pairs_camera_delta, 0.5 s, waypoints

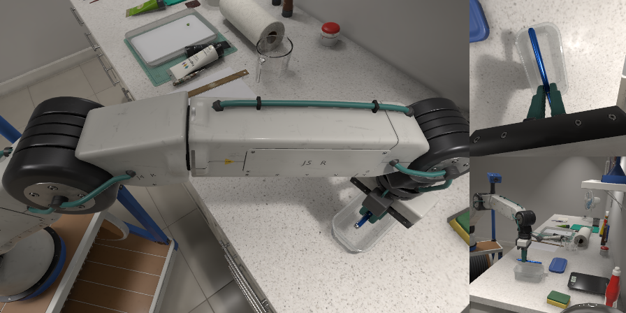R 255 105 524, 6 56 83, 62 63 -47, 10. Camera 626, -7 -55 -83

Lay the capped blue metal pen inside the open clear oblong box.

position x=+2 y=+21 z=+31 rotation rx=+0.0 ry=+0.0 rz=+0.0 grip=-10
